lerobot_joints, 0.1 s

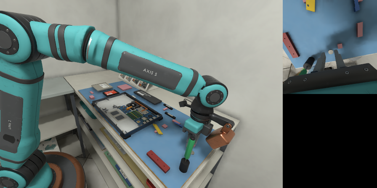R joints 31 15 92 0 73 48, 693 -381 54, 0 0 -100, 98 19 0, 29. Camera 328 -593 431, 46 78 -43, 87 -49 5
{"j1.pos": 31.1, "j2.pos": 15.0, "j3.pos": 92.3, "j4.pos": 0.2, "j5.pos": 72.6, "j6.pos": 47.7, "grip.pos": 26}

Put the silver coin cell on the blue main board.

{"j1.pos": 31.5, "j2.pos": 15.8, "j3.pos": 92.0, "j4.pos": -0.1, "j5.pos": 71.8, "j6.pos": 47.3, "grip.pos": 26}
